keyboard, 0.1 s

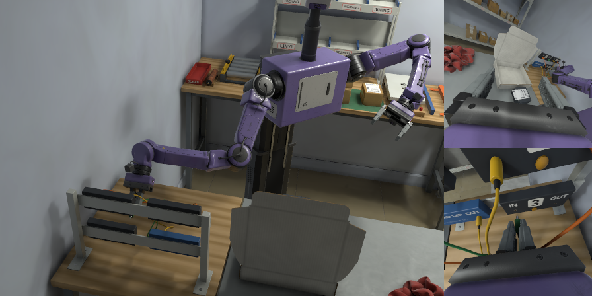R -260 1066 1266, -13 71 -69, -98 1 19, 13. L 634 825 1482, -63 25 -73, -77 -32 55, 94. Base. Camera 1222, 2 53 85, 100 -4 0

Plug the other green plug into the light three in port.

R> d1 f6 s2 x12
